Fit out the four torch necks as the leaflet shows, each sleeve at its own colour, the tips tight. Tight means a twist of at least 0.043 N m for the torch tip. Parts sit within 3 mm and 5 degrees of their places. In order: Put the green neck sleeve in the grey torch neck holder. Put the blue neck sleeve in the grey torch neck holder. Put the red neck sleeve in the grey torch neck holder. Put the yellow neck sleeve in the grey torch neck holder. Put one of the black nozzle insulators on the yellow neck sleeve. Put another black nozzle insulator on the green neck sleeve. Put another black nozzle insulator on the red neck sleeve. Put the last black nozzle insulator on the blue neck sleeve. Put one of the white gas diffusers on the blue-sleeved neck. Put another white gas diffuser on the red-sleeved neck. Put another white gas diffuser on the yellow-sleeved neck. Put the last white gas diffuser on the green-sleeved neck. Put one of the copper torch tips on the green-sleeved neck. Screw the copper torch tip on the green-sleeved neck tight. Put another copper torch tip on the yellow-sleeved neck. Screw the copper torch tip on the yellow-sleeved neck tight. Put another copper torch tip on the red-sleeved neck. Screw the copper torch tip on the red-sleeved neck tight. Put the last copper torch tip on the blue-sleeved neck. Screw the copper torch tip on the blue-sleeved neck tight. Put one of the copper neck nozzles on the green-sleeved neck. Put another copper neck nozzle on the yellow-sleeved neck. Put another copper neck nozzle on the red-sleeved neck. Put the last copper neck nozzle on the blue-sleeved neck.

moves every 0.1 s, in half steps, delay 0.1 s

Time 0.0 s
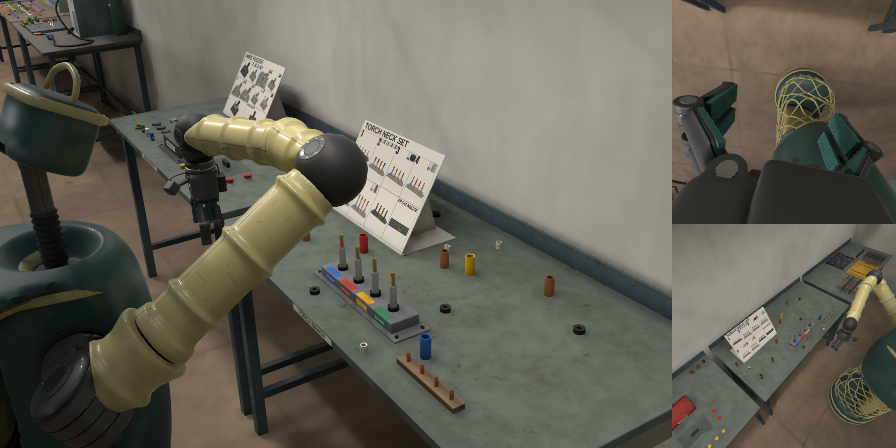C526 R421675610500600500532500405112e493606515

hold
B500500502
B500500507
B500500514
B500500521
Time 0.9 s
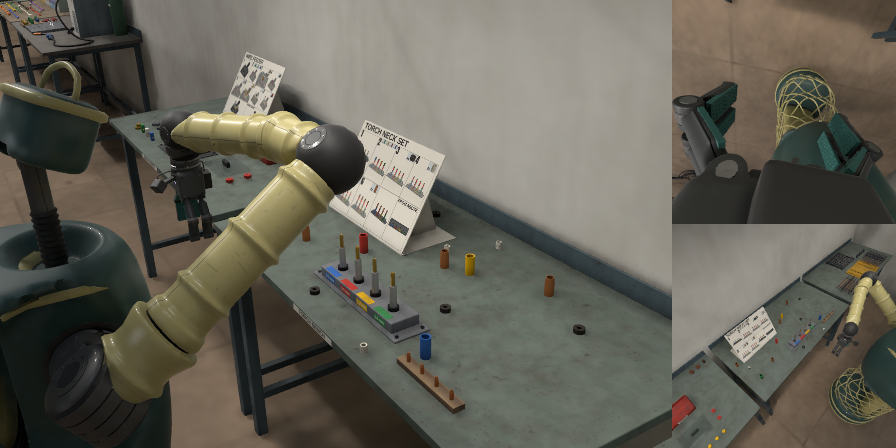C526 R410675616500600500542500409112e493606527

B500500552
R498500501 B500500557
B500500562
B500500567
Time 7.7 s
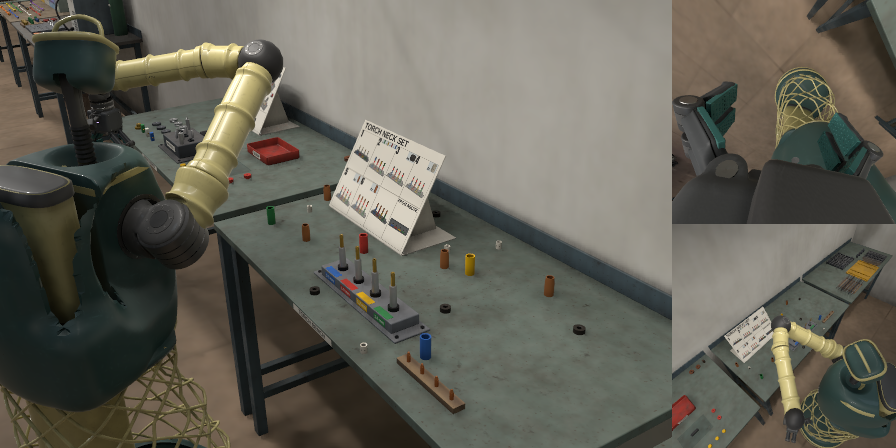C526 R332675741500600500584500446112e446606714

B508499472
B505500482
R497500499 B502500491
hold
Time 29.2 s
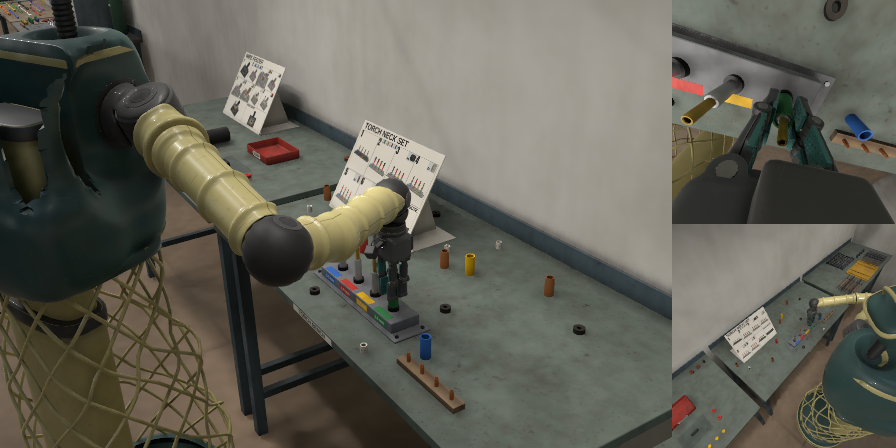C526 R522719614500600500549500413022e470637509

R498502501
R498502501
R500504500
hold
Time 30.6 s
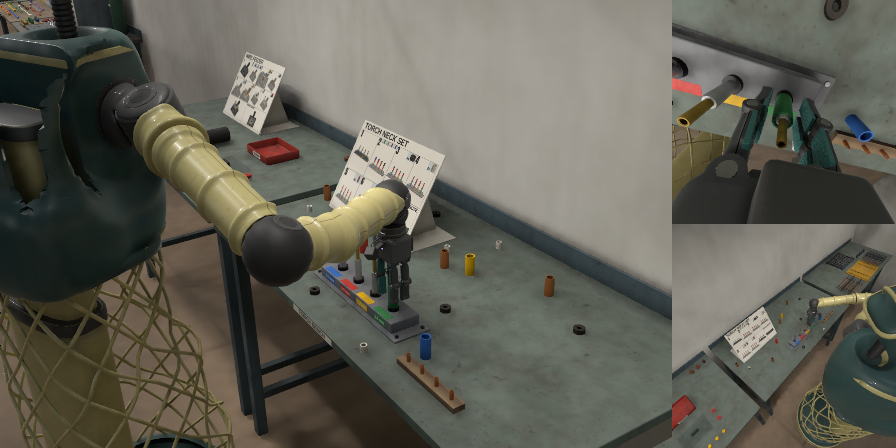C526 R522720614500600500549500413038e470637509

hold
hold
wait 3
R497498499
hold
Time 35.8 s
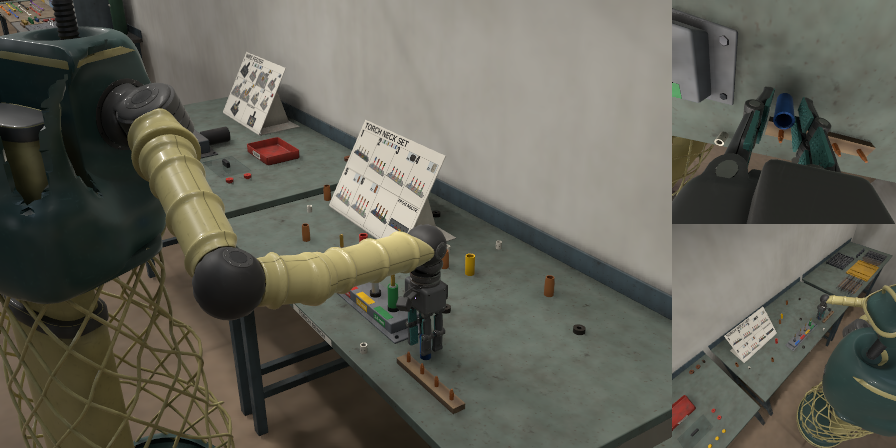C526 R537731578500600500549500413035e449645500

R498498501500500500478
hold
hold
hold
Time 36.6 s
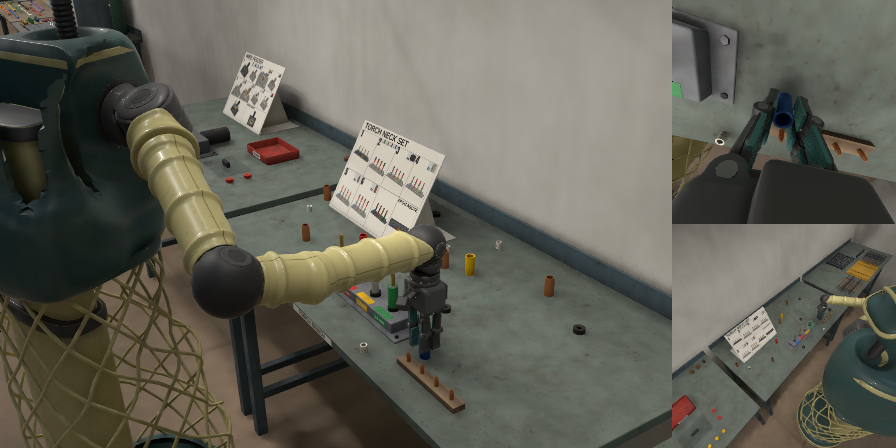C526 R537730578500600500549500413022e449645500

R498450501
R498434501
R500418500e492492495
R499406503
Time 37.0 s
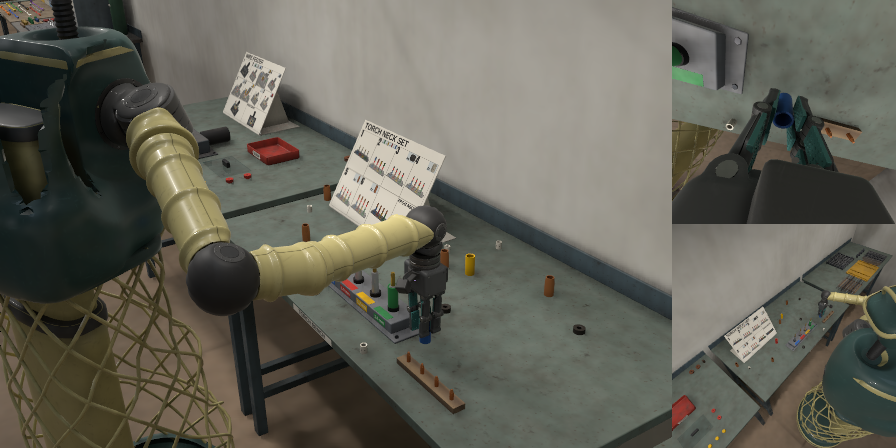C526 R537718577500600500549500413022e448643499

R496400508
R490402514
R481412535e512494504
R472428557
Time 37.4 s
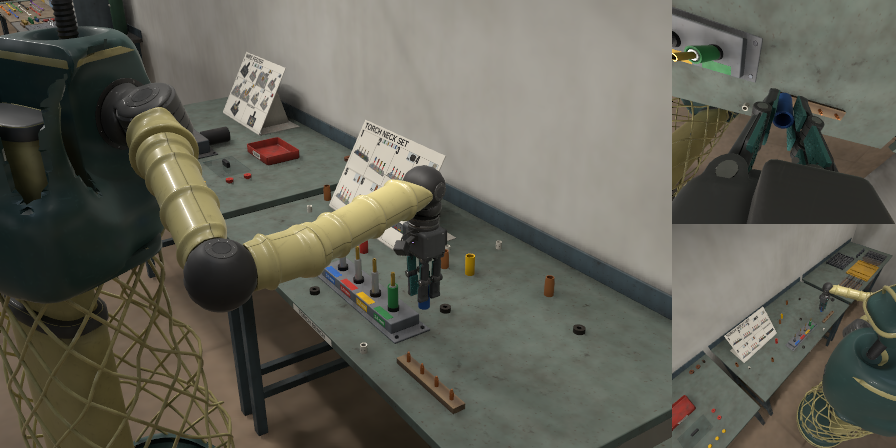C526 R536697580500600500549500413022e447640498

R464454575
R458478588
R453492592
R451498593
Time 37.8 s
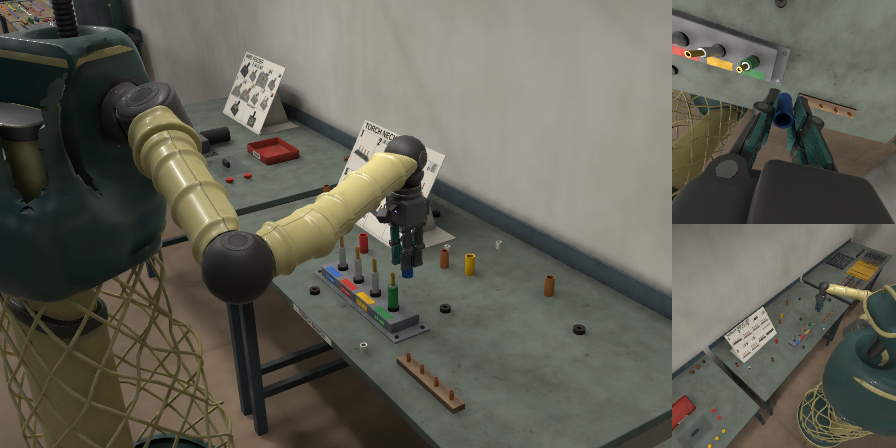C526 R528688596500600499549499413022e454639500

R453498592
R455498591
R455500591
R454500594
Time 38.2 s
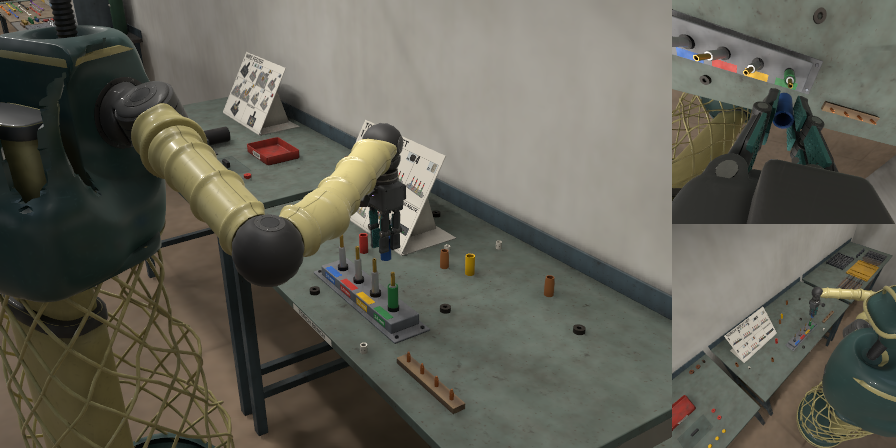C526 R517688616500600499549499413022e466635506

R454500594
R456500595
R456500593
R456500593
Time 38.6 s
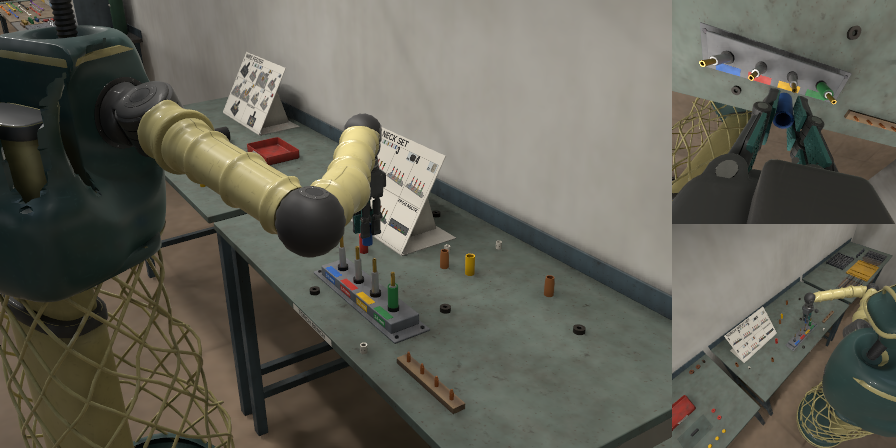C526 R508688637500600499549499413022e483629517

R455498591
R455500591
R458502584
R464504571
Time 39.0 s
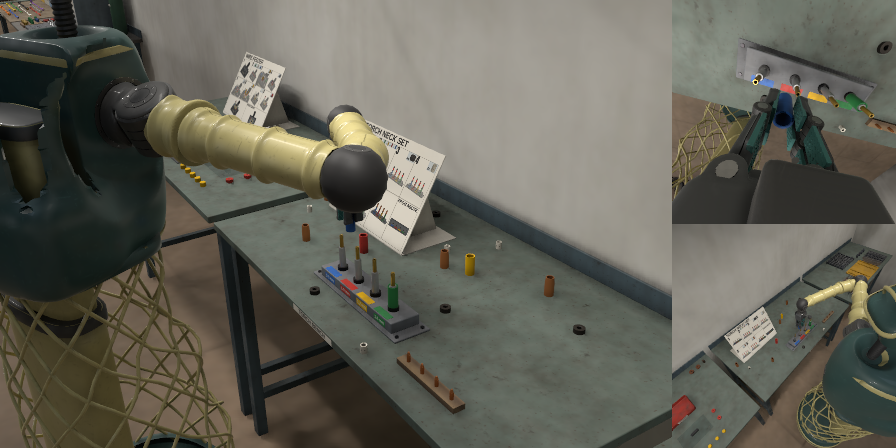C526 R498688657500600499549499413022e502618535

R472518551
R482530532
R493530515
R497526503
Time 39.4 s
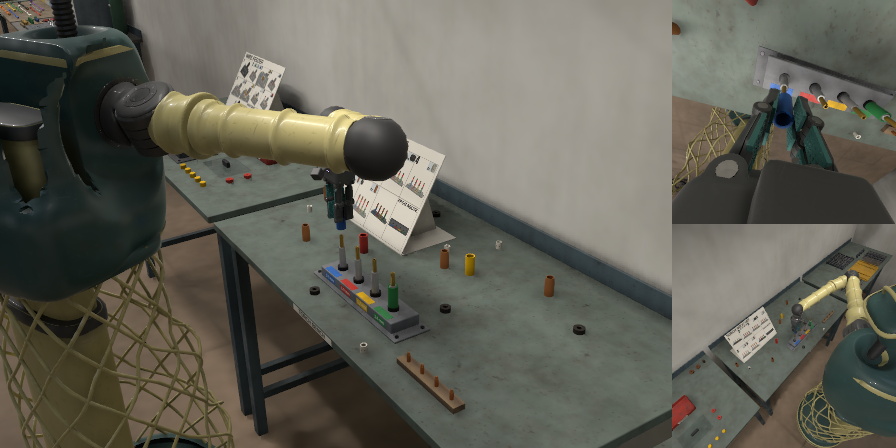C526 R493693666500600499549500413022e512610550

R498514501
hold
hold
hold
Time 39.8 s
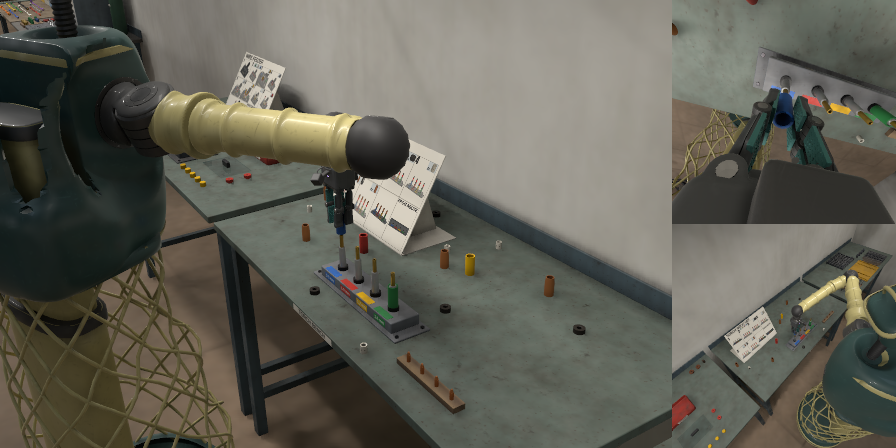C526 R493696666500600500549500413022e513610551

R499502498
R499506498
R500510500
R498510501
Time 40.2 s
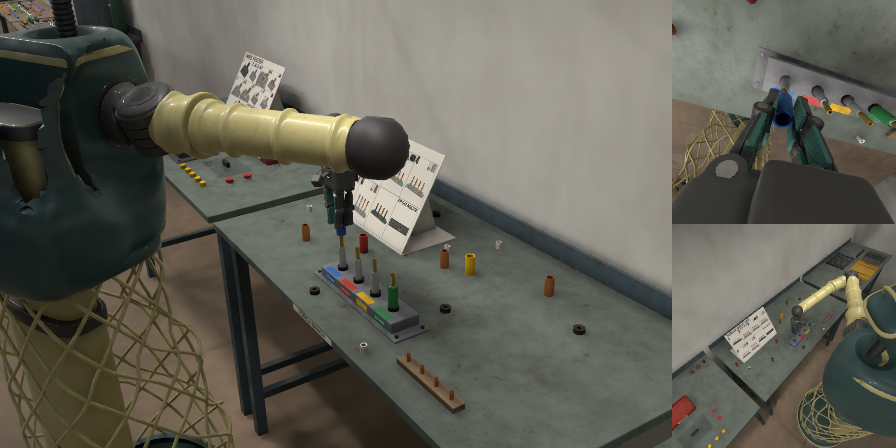C526 R493697666500600500549500413022e513610551

R498510501
R498510501
R500512500
R500512500
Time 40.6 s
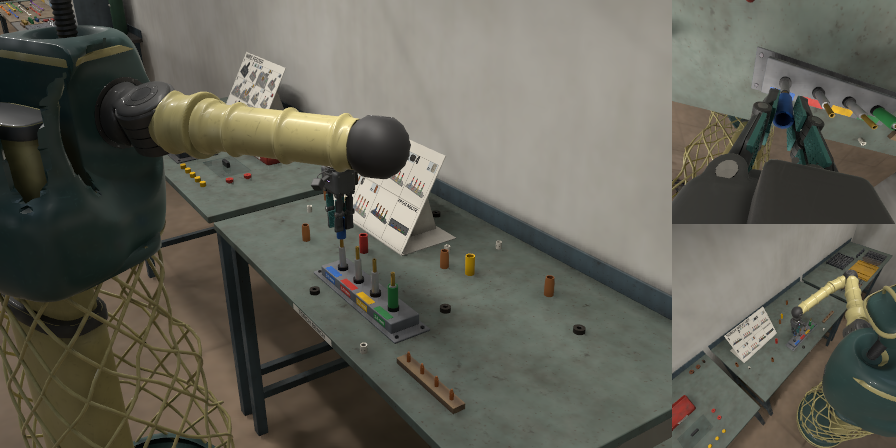C526 R493699666500600500549500413022e513610552

R498510501
R498508501
R498508501
R498510501
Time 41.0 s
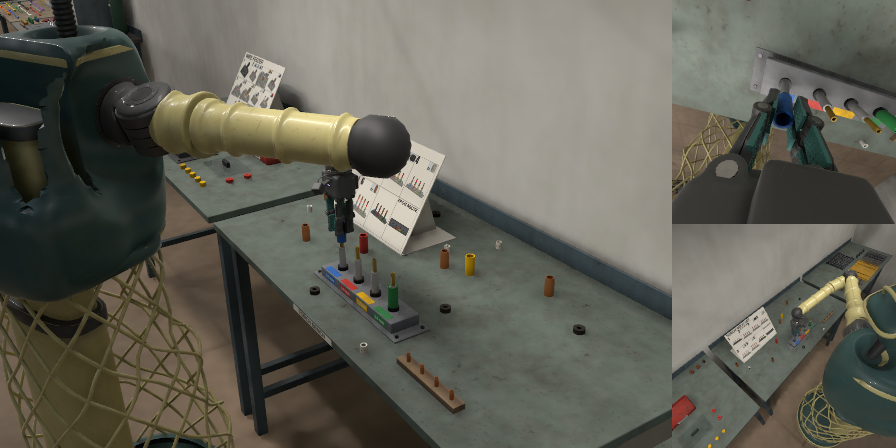C526 R493702666500600500549500413022e514610553

R498510501
R498510501
R498510501
R498510501
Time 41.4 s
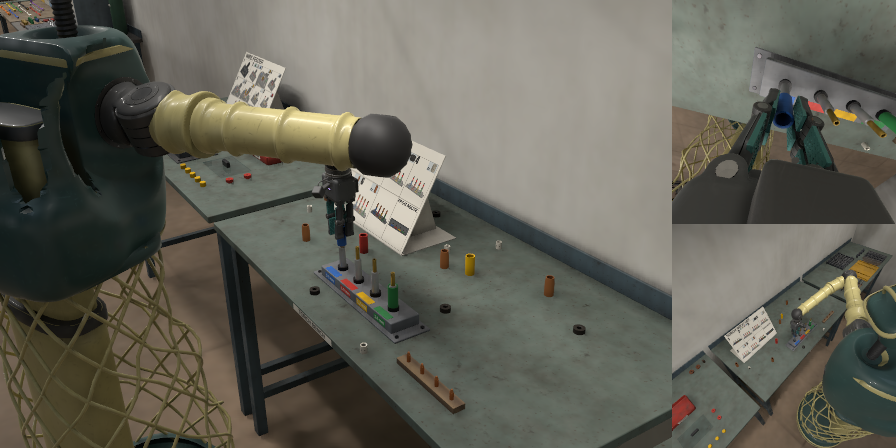C526 R493704666500600500549500413022e514610554

R498510501
R500510500
R500510500
R498510501
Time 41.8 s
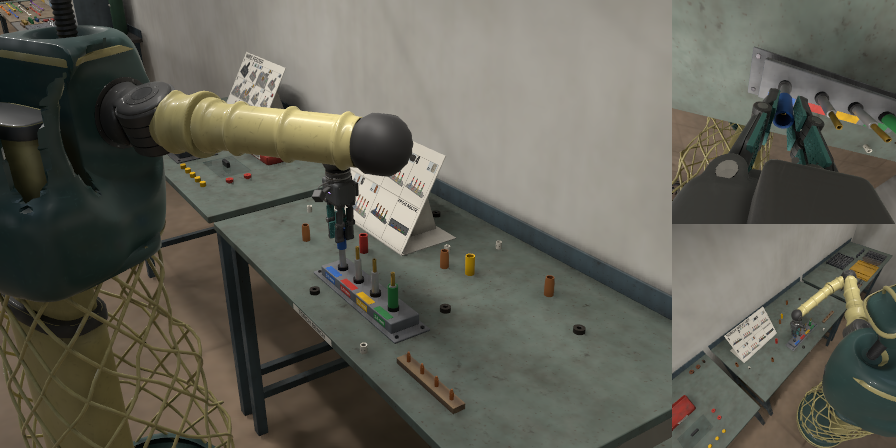C526 R493707666500600500549500413022e514610555

R498510501
R500510500
R500510500
R498510501
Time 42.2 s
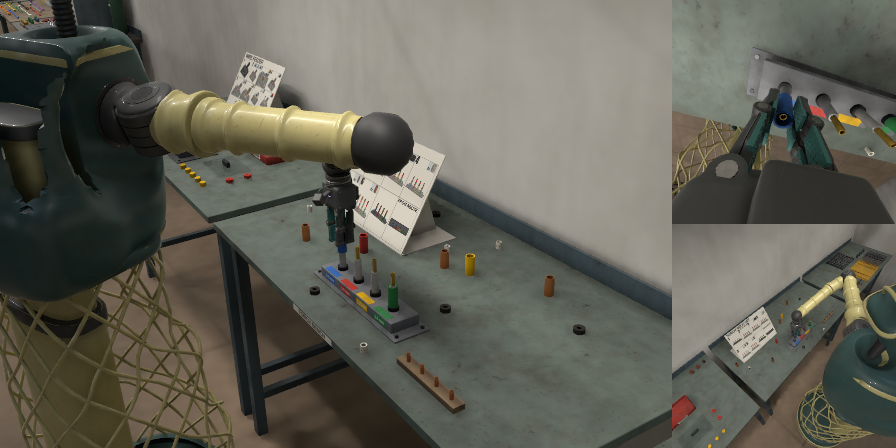C526 R493709666500600500549500413022e515610556

R498510501
R498510501
R500510500
R500510500
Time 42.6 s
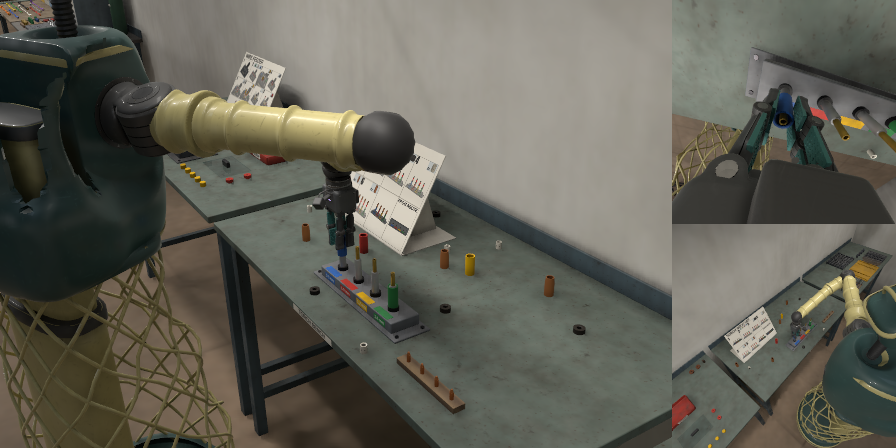C526 R493712666500600500549500413022e516610557

R498510501
R498510501
R499510503
R499510503
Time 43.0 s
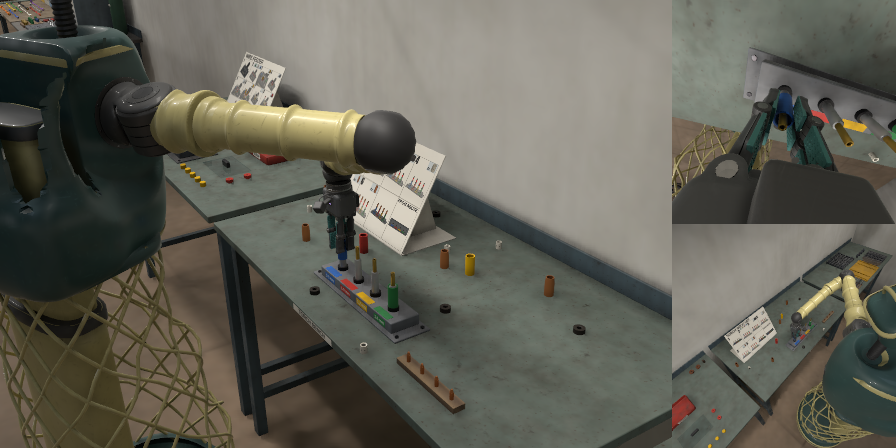C526 R493714666500600500549500413022e516610558

R500510500
R500510500
R500510500
R500510500
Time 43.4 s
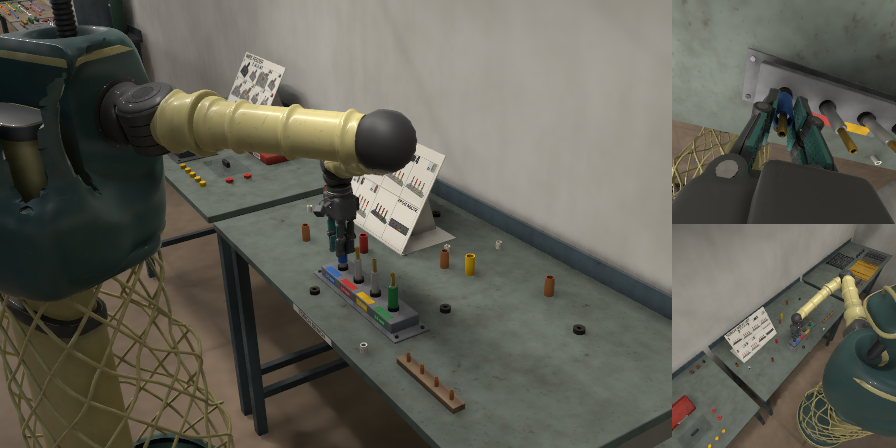C526 R493717666500600500549500413022e517610559

R498510501
R499508503
R501504502
R500502500
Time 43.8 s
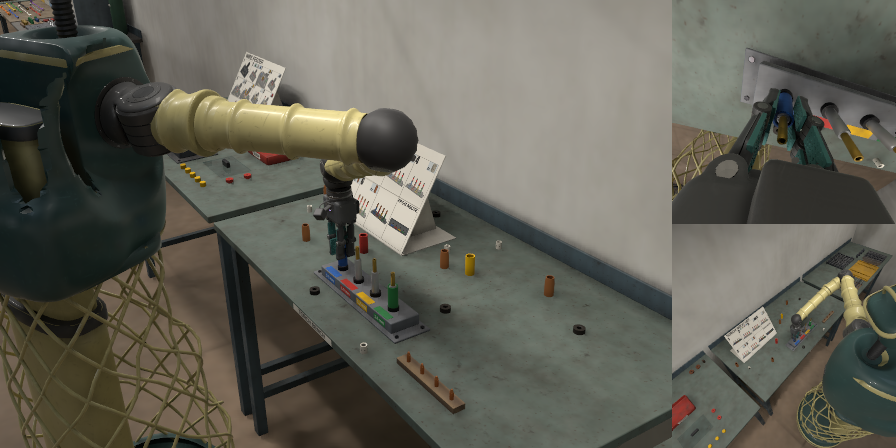C526 R493719666500600500549500413022e517610560

R500502500
R498502501
R498504501
hold
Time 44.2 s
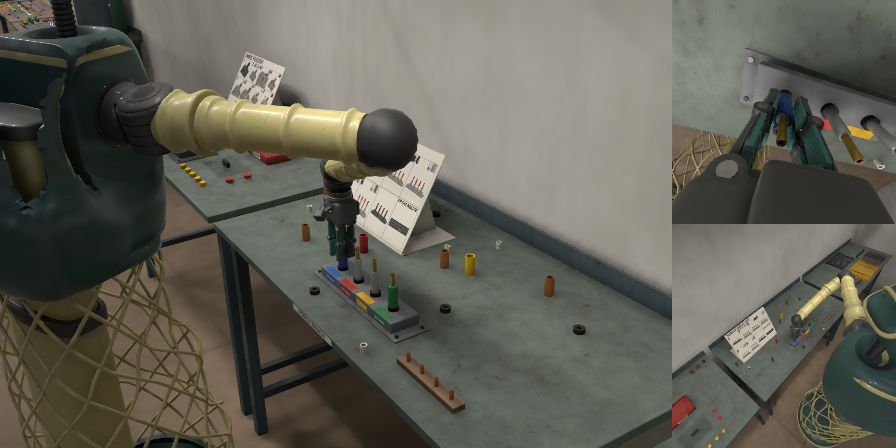C526 R493720666500600500549500413022e517610560

R500504500
hold
R500500500
hold
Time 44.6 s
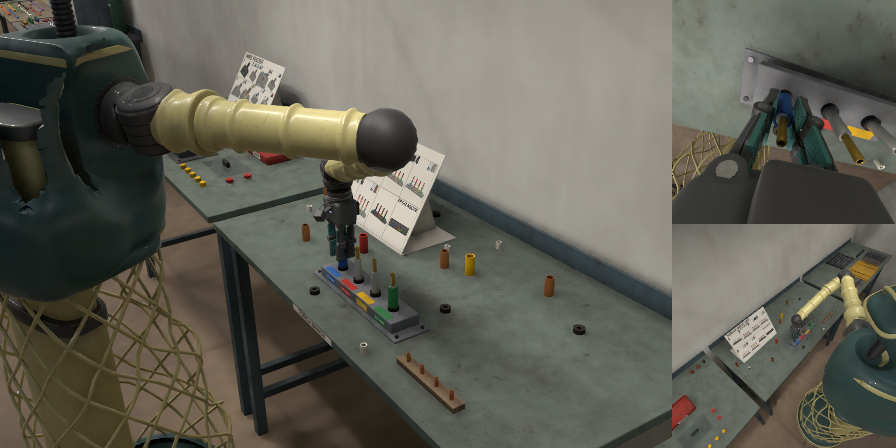C526 R493720666500600500549500413022e517610560

hold
hold
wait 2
R498500501500500500516
hold
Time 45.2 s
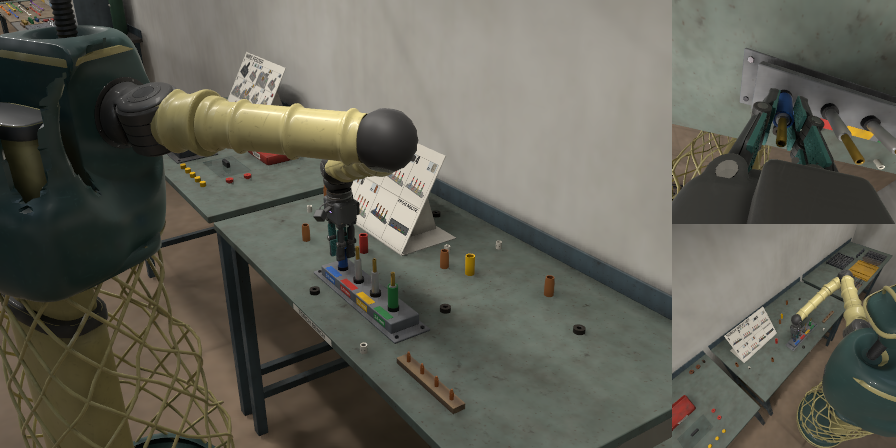C526 R493720666500600500549500413022e517610560

hold
hold
hold
hold
R500486500
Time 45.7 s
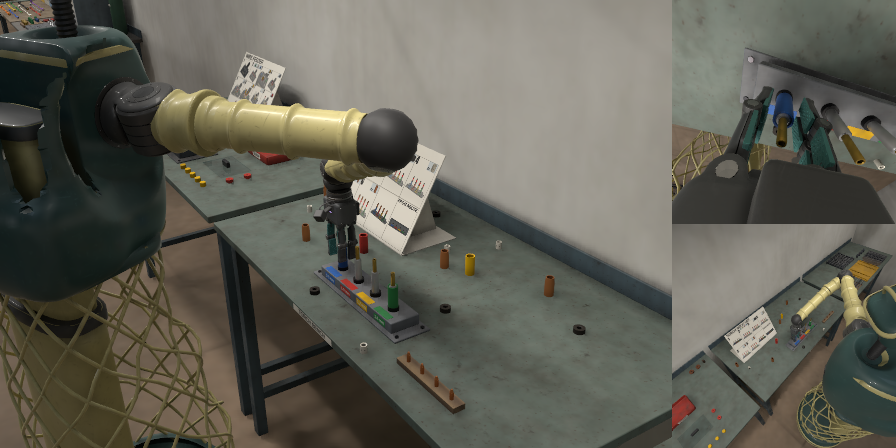C526 R493720666500600500549500413038e517610560

R500470500
R498452501499500498504
R498438501
R499424503
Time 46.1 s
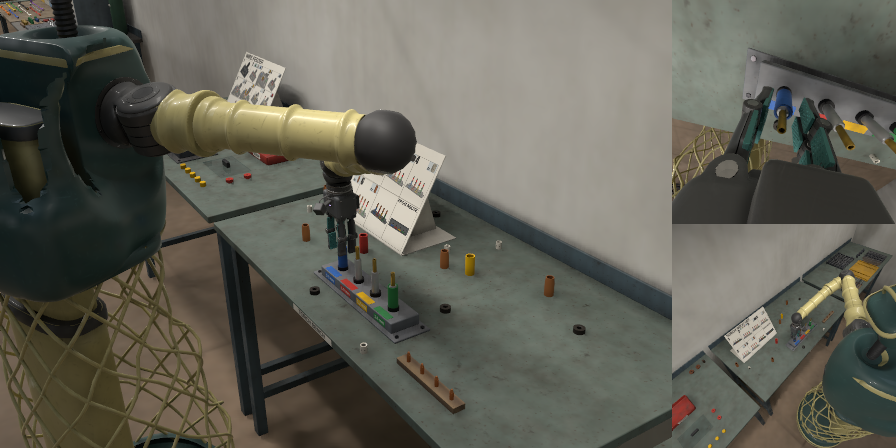C526 R493713666500600500549500413042e516610557

R502418512
R515436539
R526464569
R533486588
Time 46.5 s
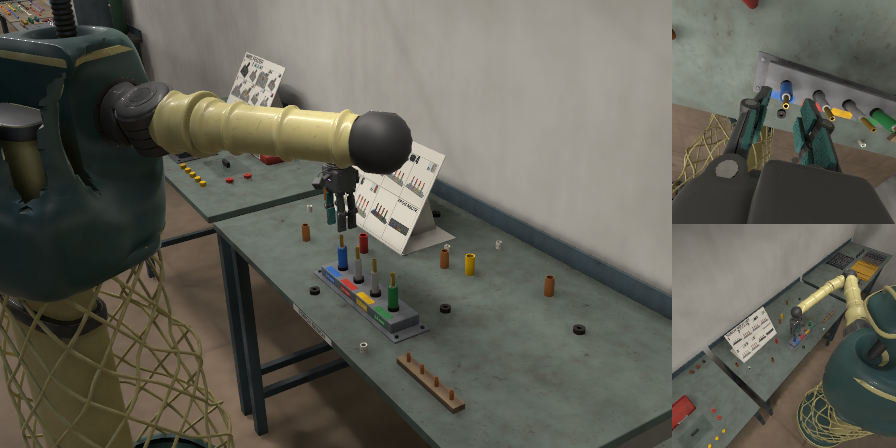C526 R494697670501600500549500413042e515608556

R534496592500500500505e538464601
R531506589
R529518585
R529538579
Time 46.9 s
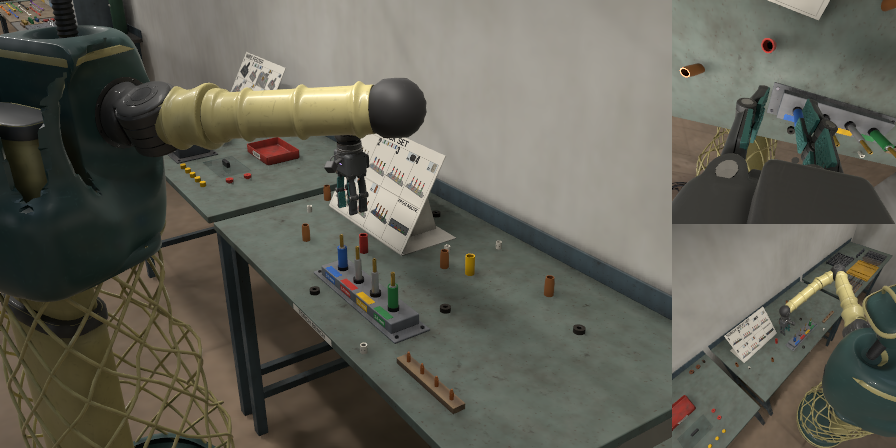C526 R502696689500600499549499413047e523599578

R525556568
R517566545e513516563
R509568524
R503560509502500499503
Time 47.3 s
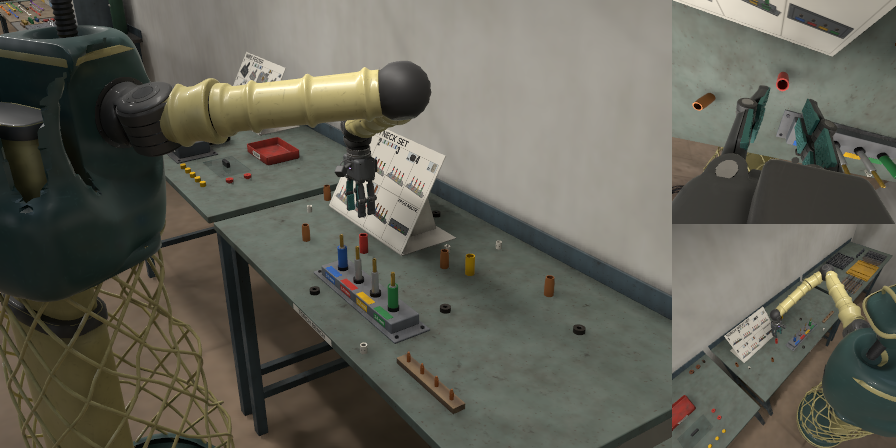C526 R507708704500600499549499413047e528598598

R500548504
R500538500
R497526499502500499496
R497512499
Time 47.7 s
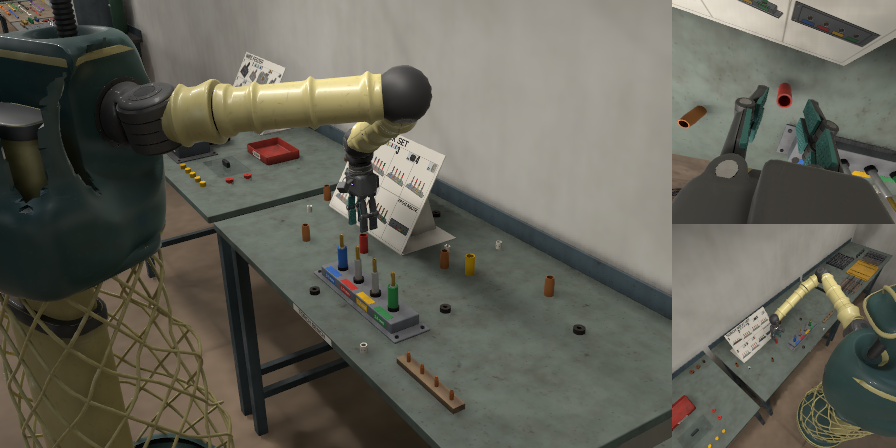C526 R508719706500600499549499413050e529602604

hold
hold
hold
hold
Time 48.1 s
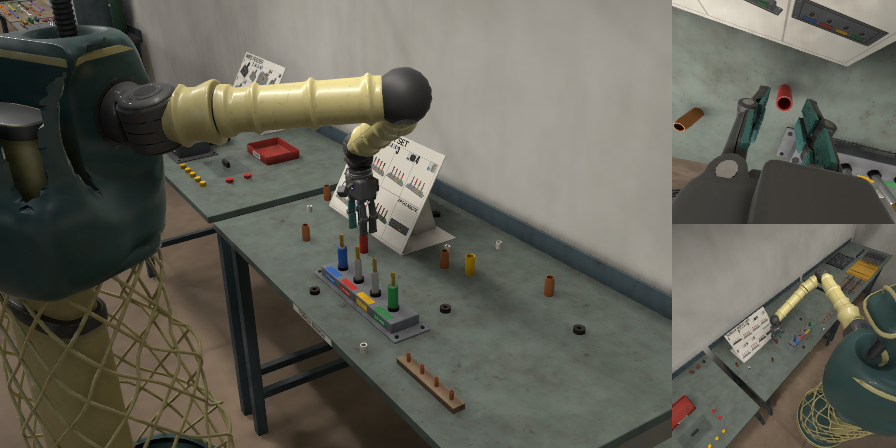C526 R507721705500600500549500413046e529602604

R501508502
R501518502500500500496
R501528502
R500532500500500500495
